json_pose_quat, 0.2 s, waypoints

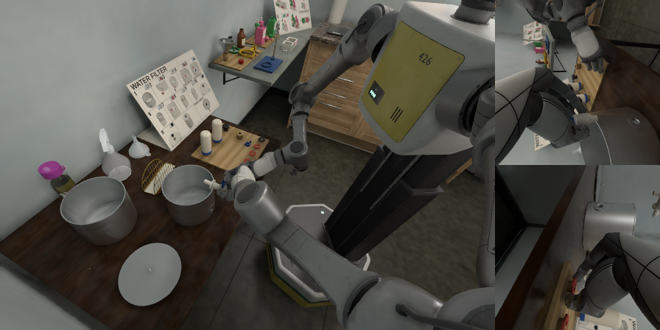R 469 -117 24, 60 -56 -57, 71 70 6, 12, tips 15 30 134, 17 69 135, 7 47 74, -11 44 65. L 556 98 187, 62 -36 -70, 52 85 2, 15, tips 16 -36 135, 25 -68 135, 6 -65 135, -11 -47 60. Base. Camera 572 485 710, -13 -67 -73, -99 10 9
{"right": {"position": [0.469, -0.117, 0.024], "rotation": [0.437, 0.352, 0.813, -0.154], "gripper": 0.012, "thumb": [0.015, 0.030, 0.134], "index": [0.017, 0.069, 0.135], "middle": [0.007, 0.047, 0.074], "ring": [-0.011, 0.044, 0.065]}, "left": {"position": [0.556, 0.098, 0.187], "rotation": [0.375, 0.253, 0.887, -0.094], "gripper": 0.015, "thumb": [0.016, -0.036, 0.135], "index": [0.025, -0.068, 0.135], "middle": [0.006, -0.065, 0.135], "ring": [-0.011, -0.047, 0.060]}, "base": [0.000, 0.000, 0.000]}

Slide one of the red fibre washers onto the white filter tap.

{"right": {"position": [0.469, -0.117, 0.061], "rotation": [0.437, 0.352, 0.813, -0.155], "gripper": 0.000, "thumb": [0.016, 0.040, 0.132], "index": [0.017, 0.062, 0.133], "middle": [0.007, 0.047, 0.070], "ring": [-0.011, 0.045, 0.061]}, "left": {"gripper": 0.000, "thumb": [0.015, -0.056, 0.128], "index": [0.024, -0.056, 0.131], "middle": [0.006, -0.057, 0.132]}}
